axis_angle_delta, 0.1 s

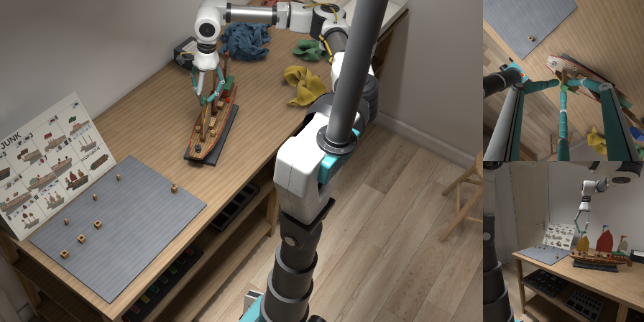R 542 -244 270, 0 8 -100, 37 -93 -7, 20, tips 0 -17 200, 14 8 199, -14 8 199. Base. Camera -314 790 1524, 36 -54 -76, -80 -60 5

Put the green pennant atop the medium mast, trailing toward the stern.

position: -0.6 0.0 3.1; gripper: 2.0; thumb: 0.0 0.0 0.0; index: -0.1 -0.1 0.0; middle: 0.1 0.0 0.0
base: 0.0 0.0 0.0
